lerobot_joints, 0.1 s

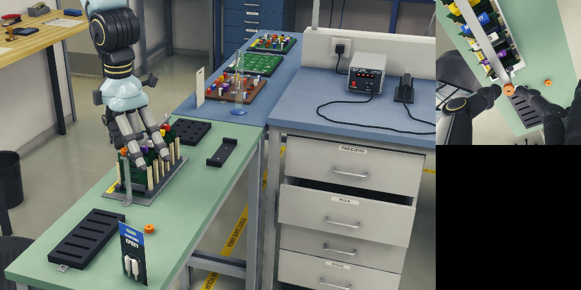R joints 17 31 -32 123 29 35 1, 447 -364 900, -1 1 -100, 34 -94 -1, 24, tips 0 -24 175, 30 122 159, 0 23 178, -30 118 163. Torso joints 486. Camera 258 -1472 1470, 32 83 -46, 93 -36 0
{"j1.pos": 16.6, "j2.pos": 30.7, "j3.pos": -32.1, "j4.pos": 122.6, "j5.pos": 28.7, "j6.pos": 34.9, "j7.pos": 0.7, "grip.pos": 16, "thumb_x.pos": 0.0, "thumb_y.pos": -24.5, "thumb_z.pos": 175.3, "index_x.pos": 30.3, "index_y.pos": 122.3, "index_z.pos": 159.2, "middle_x.pos": 0.0, "middle_y.pos": 22.6, "middle_z.pos": 178.3, "ring_x.pos": -30.3, "ring_y.pos": 117.6, "ring_z.pos": 163.2, "t1.pos": 486.5}

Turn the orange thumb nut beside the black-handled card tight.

{"j1.pos": 21.9, "j2.pos": 29.1, "j3.pos": -25.3, "j4.pos": 122.5, "j5.pos": 21.9, "j6.pos": 33.5, "j7.pos": -20.1, "grip.pos": 15, "thumb_x.pos": 0.0, "thumb_y.pos": -24.3, "thumb_z.pos": 175.2, "index_x.pos": 30.3, "index_y.pos": 125.5, "index_z.pos": 156.0, "middle_x.pos": 0.0, "middle_y.pos": 22.1, "middle_z.pos": 178.3, "ring_x.pos": -30.3, "ring_y.pos": 121.0, "ring_z.pos": 159.8, "t1.pos": 486.4}
